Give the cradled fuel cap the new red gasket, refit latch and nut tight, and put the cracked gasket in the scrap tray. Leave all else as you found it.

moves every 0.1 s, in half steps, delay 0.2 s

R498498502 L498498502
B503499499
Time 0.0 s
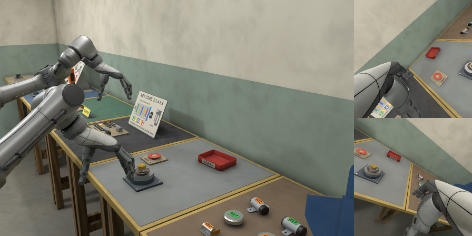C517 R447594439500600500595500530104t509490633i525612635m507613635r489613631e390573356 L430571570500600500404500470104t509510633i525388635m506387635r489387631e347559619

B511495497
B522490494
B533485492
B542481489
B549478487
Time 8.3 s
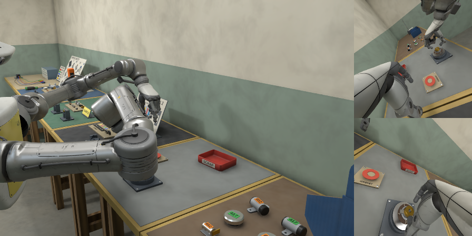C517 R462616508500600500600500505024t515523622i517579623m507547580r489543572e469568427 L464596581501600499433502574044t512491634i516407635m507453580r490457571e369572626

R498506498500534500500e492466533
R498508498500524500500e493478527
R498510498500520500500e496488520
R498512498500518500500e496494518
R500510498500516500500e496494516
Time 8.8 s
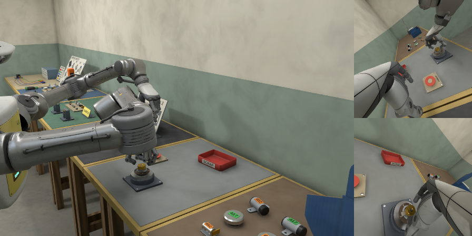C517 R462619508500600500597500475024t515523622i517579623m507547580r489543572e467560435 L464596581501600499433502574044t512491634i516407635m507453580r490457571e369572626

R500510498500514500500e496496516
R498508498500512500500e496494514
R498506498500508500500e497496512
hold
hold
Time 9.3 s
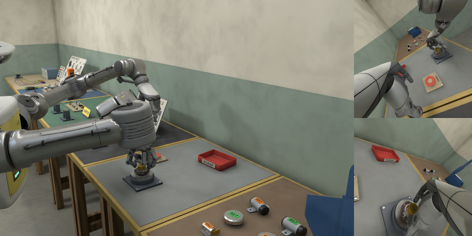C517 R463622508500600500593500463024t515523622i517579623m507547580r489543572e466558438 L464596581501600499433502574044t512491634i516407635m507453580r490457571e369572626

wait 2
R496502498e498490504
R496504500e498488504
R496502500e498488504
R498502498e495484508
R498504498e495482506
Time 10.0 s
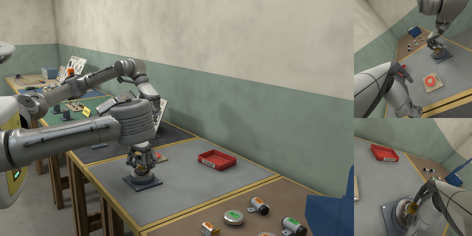C517 R462623509500600500593500463024t515523622i517579623m507547580r489543572e466556439 L464596581501600499433502574044t512491634i516407635m507453580r490457571e369572626

R498504498e495484506
R498504498e495486506
Re495486506
R498504498e495488508
R498506498e495486508
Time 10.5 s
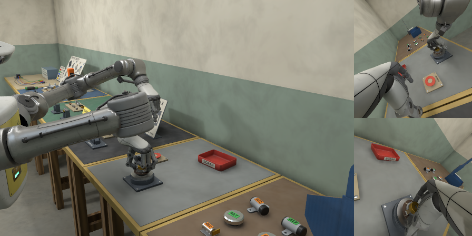C517 R462624508500600500593500463024t515523622i517579623m507547580r489543572e464551440 L464596581501600499433502574044t512491634i516407635m507453580r490457571e369572626

R498508498i500500501e495488508
R498498498e502510500
Rt500499501e504518498
hold
R498500498
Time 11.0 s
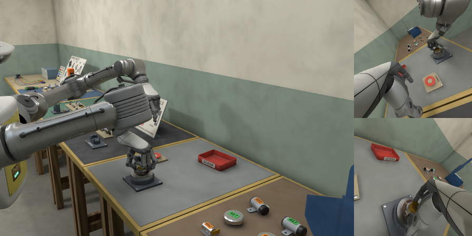C517 R462624509500600500593500463024t515523622i517579624m507547580r489543572e464549440 L464596581501600499433502574044t512491634i516407635m507453580r490457571e369573626

hold
hold
R498492496t500504500i500497500
R498486496t500504499i500497499e494480503
R498484498t501511498i502489497m500500497r500500497e492472503
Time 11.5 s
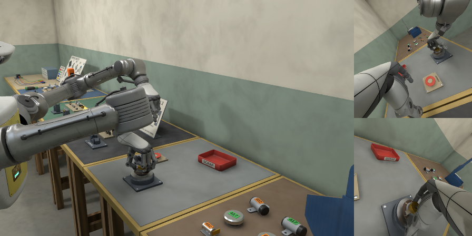C517 R462624508500600500593500463024t515523622i517578623m507547580r489543572e464549440 L464596581501600499433502574044t512491634i516407635m507453580r490457571e369572626

R498484498t501518495i503483494e492474503
Rt500500501i500500501m500500501r500500501e496486502
Ri499504502r500500502
Rt499495501i499504502
Rt500501500i500500501
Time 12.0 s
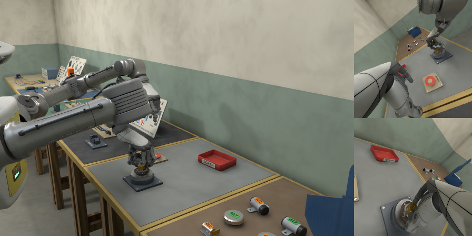C517 R462621508500600500593500463013t516530622i518572623m507547579r490543571e462544440 L464596581501600499433502574044t512491634i516407635m507453580r490457571e369572626

Rt501505500i501495500
hold
Rt501507498i501492497m500500499r500500499
Rt501513495i502487494m500500496r500500497
Rt502519493i503482491
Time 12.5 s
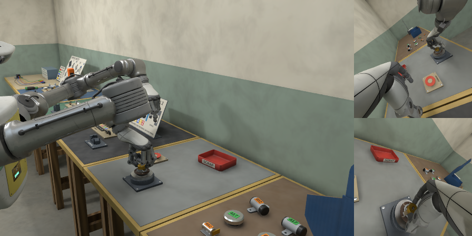C517 R462621508500600500593500463011t516531622i518570624m507547580r489544571e462544440 L464596581501600499433502574044t512491634i516407635m507453580r490457571e369572626

Rt501518494m500500497r500500497
Rt501519494i503482492m500500497r500500497
Rt501519494m500500497r500500497
Rt501519494m500500497r500500497
Rt501519494m500500497r500501497
Rt501518493m500500497r500501497
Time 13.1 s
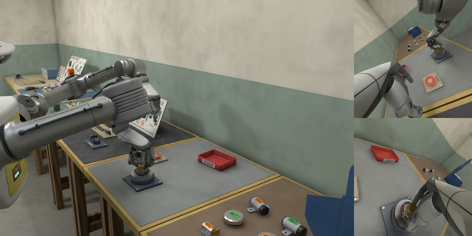C517 R462621508500600500593500463010t517532622i518569623m507547573r490544565e463544440 L464596581501600499433502574044t512491634i516407635m507453580r490457571e369572626

R498496500500488500500t501518494i503483493m500500497r500501497
R498496500500474500500t501517494m500500497
R498496498502464500500t501517494m500501498r500501498
R498496498502458500500t501517494m500501498
R500496498500430500500t501516495i503484493m500501499r499502499
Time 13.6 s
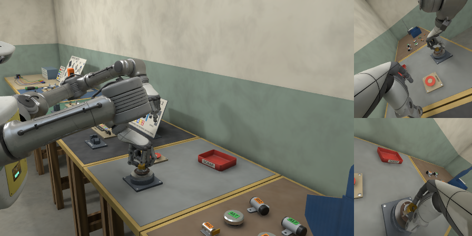C517 R462621508500600500598500478010t517533622i518570623m507547569r489545561e463543436 L464596581501600499433502574044t512491634i516407635m507453580r490457571e369572626

R500496498500402500500t501516495
R498498496502386500500t501515495
R498498498502384500500t501515495i503485493
R498498498502388500500t501514495i503486494
R498498498502394502500t500514495e497524417
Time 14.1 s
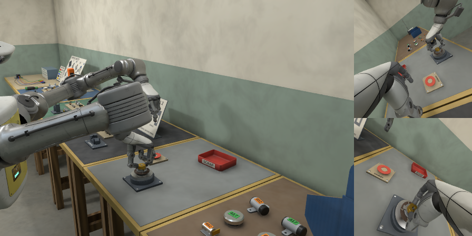C517 R462621508500600499582500557010t517532622i518570623m507548568r488547560e465544414 L464596581501600499433502574044t512491634i516407635m507453580r490457571e369572626

R498498498502402502500t501514495i502486494
R500496500502412502500t501515495i502485493
R500496498504442502500t501515495e509568469
R500498498504476500500t501515495
Rt501515495i503484493
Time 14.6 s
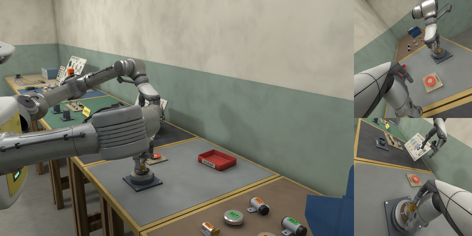C517 R463621508500600499517501599010t517532622i518570623m507548568r488547560e465553400 L464596581501600499433502574044t512491634i516407635m507453580r490457571e369573626

Rt501515495
Rt501515495
Rt500515495i502485494
Rt501514496i502487495
Rt500513496
Rt500512496i502488495
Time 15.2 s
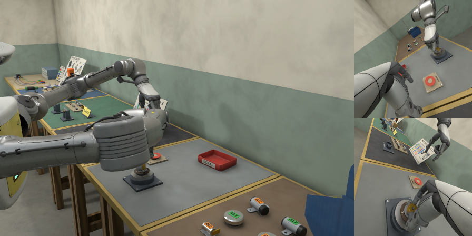C517 R463621508501600500515500599011t517532622i518570623m507548568r488547560e466555399 L464596581501600499433502574044t512491634i516407635m507453580r490457571e369573626

Rt500512496
Rt500512496
Rt500512496
Rt500511496i502489495
Rt500511497
Rt500511497
Rt500511497i502489496
Rt500511497
Rt500511497
Rt500511497
Rt500511497
Rt500511496
Rt500511496
Rt500511497
Rt500511497
Rt500511497
Rt500511497
Rt500511497
Rt500511497
Rt500512497
Rt500512496
Rt500512496
Rt500512496
Rt500511497
Rt500511497
Rt500511497
Rt500512497
Rt500512496
Rt500512496
Rt500512496
Rt500511497
Rt500511497
Rt500511497
Rt500512496
Rt500512496
Rt500512496
Rt500511497
Rt500511497
Rt500511497
Rt500512496
Rt500512496
Rt500512496
Rt500511497
Rt500511497
Rt500511497
Rt500512496
Rt500512496
Rt500512496
Rt500511497
Rt500511497
Rt500512497
Rt500512496
R498496500t500512496
Rt500512496
Rt500512497
Rt500511497
R496498498500498500500t500511497e506538497
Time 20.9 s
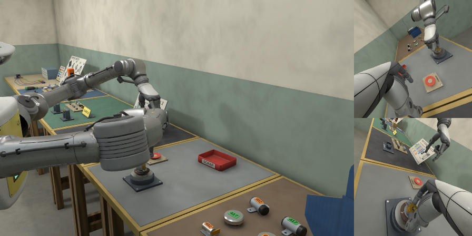C517 R463621509501600500515500599011t517532622i518570623m507548568r488547560e466555399 L464596581501600499433502574044t512491634i516407635m507453580r490457571e369573626

Rt500512496e509564493
Rt500512496
Rt500512496
Rt500511497
Rt500511497
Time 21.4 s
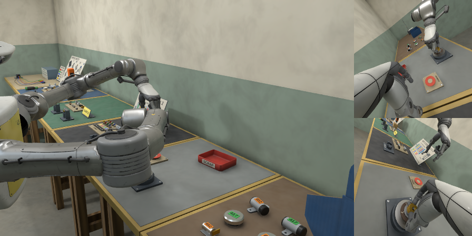C517 R462621508500600500514500599011t517532622i518570624m507548568r488547560e467563398 L464596581501600499433502574044t512491634i516407635m507453580r490457571e369572626

Rt500512497
Rt500512496
Rt500512496
Rt500512496
Rt500511497
Rt500511497
Rt500511497
Rt500512496
Rt500512496
Rt500512496
Rt500511497
Rt500511497
Rt500511497
Rt500512496
Rt500512496
Rt500512496
Rt500511497
Rt500511497
Rt500511497
Rt500512496
Rt500512496
Rt500512496
Rt500511497
Rt500511497
Rt500511497
Rt500512496
Rt500512496
Rt500511496
Rt499511497
Rt499511497
R498496498500502500500t499507498i501493497
R498498498500504502500t500501500i500499500
R500498498500520502500t500499500i500501500
R498498498500552500500e498466514
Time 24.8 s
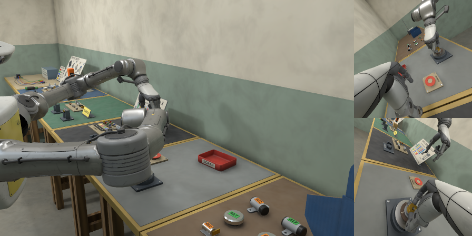C517 R462621509500600500515500599011t517532622i518570624m507548568r488547560e467562398 L464596581501600499433502574044t512491634i516407635m507453580r490457571e369572626

R498498498500582500500t500500499i500501500
R496498498498598498500t500499500i500501500
R498498498498602498500t499496500i499504500
R500496500498604498500
R500498498498604498500t500498500m500500501
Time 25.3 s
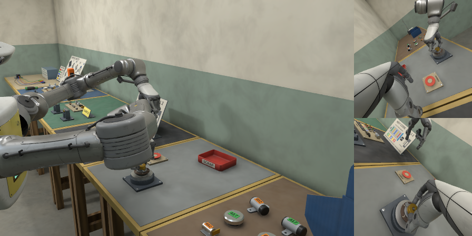C517 R462621508499600500568501573015t516529622i518572624m507548568r488547560e466552408 L464596581501600499433502574044t512491634i516407635m507453580r490457571e369573626

R498498498498604498500m500499506r500498505
R498498498498602498500m500498508r500499505
R496498498496602500500m500499508r500499506e480472608
R496500498496604500500m500500506r501499506e462434610
R496498498496604498500e452426603
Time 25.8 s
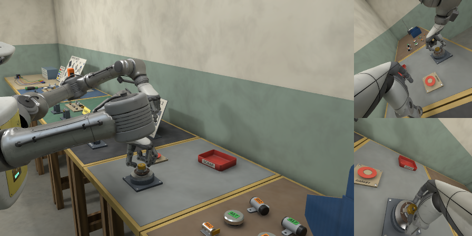C517 R462621509499600501600501490018t516527622i517576624m507547575r489546564e465548434 L464596581501600499433501574044t512491634i516407635m507453580r490457571e369573626

R498496498496604498500t500502500i500497500m500500503r500498504e454446589
R500496498498604500500t501505500i501494500r500499502e462470574
R500498498500592500500e472486557
R500498498500560500500t500502500i500498499e482492534
R498496498500528502500t500502499i501496498m500500499
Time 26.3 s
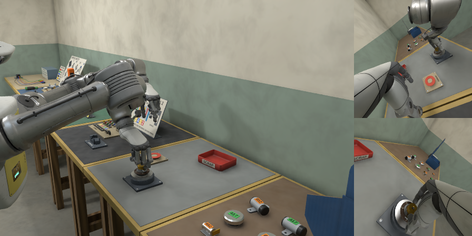C517 R462621509500600500552500415014t516530622i518572624m507547580r489543571e455535454 L464596581501600499433502574044t512491634i516407635m507453580r490457571e369573626

R496498498500506502500t500507498i501492497m500500497r500500497
R498500498500482500500t501510497i502489496m500500496
R498498498500440500500t500510497r500500497
R498498498500404500500t501511497i502488496m500500497r500500497e495462469
R498498496500388500500t501511498m500500497r500500497
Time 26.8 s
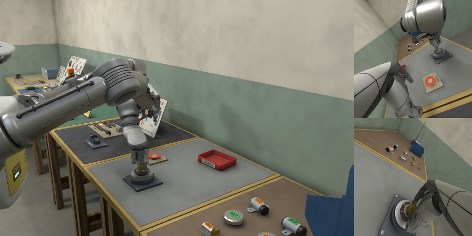C517 R462621509500600500544500410010t517532621i518570623m507547577r489543568e453533455 L464596581501600499433502574044t512491634i516407635m507453580r490457571e369572626

R498498498500386500500t501511498m500500497r500500497e513478433
R498498498502386500500t501511497m500500497r500501497
R498498498502386500500t501510497m500500497r500501497
R498498498502386500500t501510497m500500497r500501497
R498498498502384500500t501511497m500500497r500501498e518510389
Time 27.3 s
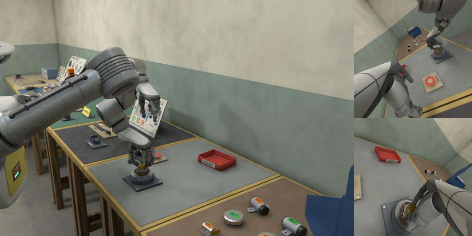C517 R462621509499600500599501488010t517532622i518570624m507547572r489544564e456526437 L464596581501600499433502574044t512491634i516407635m507453580r490457571e369572626

R498500498502384500500t501510497m500501498r500501498
R498500496502390500500t501511497m500501498r500501499
R498500498502402502500t501510497m500501499r500501499
R498500498502414502500t501510497m500501499
R500498498504432502500t500506498i501493497
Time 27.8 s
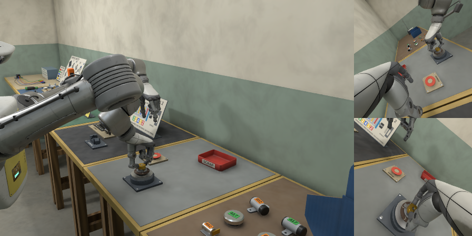C517 R462621508500600499563501578010t517532622i518570624m507548568r489546560e460531411 L464596581501600499433502574044t512491634i516407635m507453580r490457571e369572626

R500498498504460502500t500501500i500499500m500500501
R500500498502494502500t500499500i500501500m500499501r500499500e502508496
R498500498500536500500e491468527
R496500500500566500500i500501500
R498498500500586500500t500499500i500501500
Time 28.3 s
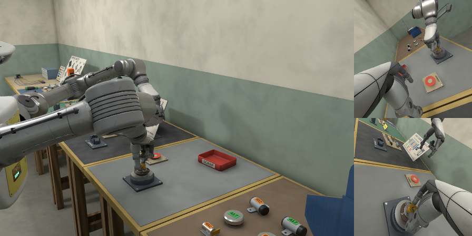C517 R463621508500600500532501595013t516531622i518571624m507548569r489546560e461535406 L464596581501600499433502574044t512491634i516407635m507453580r490457571e369572626

R500498498500602500500t499496500i499504500
R500498498500612498500
R500498500498616498500t500498500m500500502r500500502
R498496500498616498500t500499500m500499506r500499506e480492623
R498498498498618498500m500500507r500498507
